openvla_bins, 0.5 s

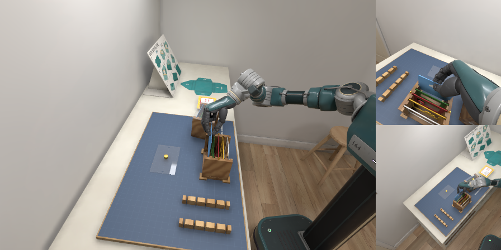R 84 26 733, -16 96 21, -99 -15 -6, 0, tips 15 40 124, 23 54 125, 7 52 125, -10 43 56, -22 42 51. Base. Camera 642, 6 -79 -61

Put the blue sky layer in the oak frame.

125 164 156 128 128 128 0 128 128 128 128 128 128 128 128 128 128 128 128 128 128 128 128 128 128
